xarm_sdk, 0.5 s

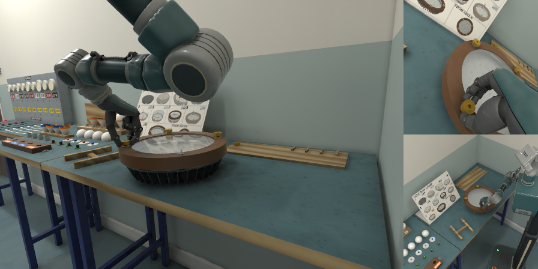R 332 -126 103, 0 0 -100, 85 -53 0, 19, tips 15 30 124, 24 63 125, 6 64 125, -10 43 56, -22 42 51. Base. Camera -259 -481 249, 96 21 -21, 21 -98 -5
arm.set_servo_cartesian([332.5, -125.8, 102.6, -179.8, -0.1, 58.2])
arm.set_gripper_position(164)
arm.move_thumb(15.0, 29.9, 124.0)
arm.move_index(23.7, 63.1, 125.4)
arm.move_middle(6.2, 63.9, 125.4)
arm.move_ring(-10.2, 42.7, 55.9)
arm.move_little(-22.0, 41.8, 50.8)
base.move(0.0, 0.0, 0.0)

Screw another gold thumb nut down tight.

arm.set_servo_cartesian([332.8, -125.3, 104.5, -179.7, -0.2, 89.7])
arm.set_gripper_position(213)
arm.move_thumb(14.8, 26.6, 123.8)
arm.move_index(23.8, 66.3, 125.3)
arm.move_middle(6.2, 66.2, 125.9)
arm.move_ring(-10.4, 42.9, 55.5)
arm.move_little(-21.6, 41.8, 51.1)
base.move(0.2, 0.0, 0.0)
